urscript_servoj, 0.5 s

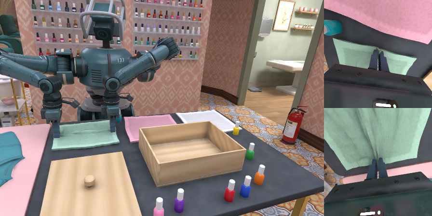R joints 118 58 -123 122 -83 75 -31, 380 -247 16, 0 0 -100, 100 0 0, 6. L joints 117 5 -119 102 -66 62 -7, 383 -22 16, 1 1 -100, 100 -1 1, 5. Torso joints 253. Base. Camera 1251 -128 457, -87 34 -36, 34 94 6
servoj([2.0508, 1.0175, -2.1508, 2.1344, -1.4506, 1.3066, -0.5377]) # right
rq_move(241) # right
servoj([2.0422, 0.0901, -2.0793, 1.7718, -1.1509, 1.0746, -0.1252]) # left
rq_move(244) # left
set_torso([0.253])
set_base([0.000, 0.000, 0.0000])

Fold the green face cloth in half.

servoj([2.0893, 1.0148, -2.1118, 2.1070, -1.3910, 1.3626, -0.5667]) # right
rq_move(243) # right
servoj([2.0752, 0.1124, -2.0379, 1.7523, -1.1048, 1.1371, -0.1633]) # left
rq_move(246) # left
set_base([0.000, 0.000, 0.0001])
